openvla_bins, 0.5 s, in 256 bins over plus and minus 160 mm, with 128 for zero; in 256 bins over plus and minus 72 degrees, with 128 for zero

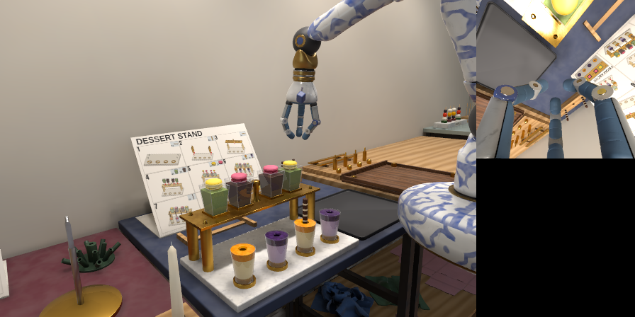R 175 -72 934, -3 95 31, -73 -23 64, 26, tips 0 -21 146, 18 10 146, -18 10 146. Base. Camera 399, -4 -97 -22

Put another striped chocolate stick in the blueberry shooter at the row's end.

140 101 221 129 129 129 46 128 128 128 128 128 128 128 128 128 128 128 128
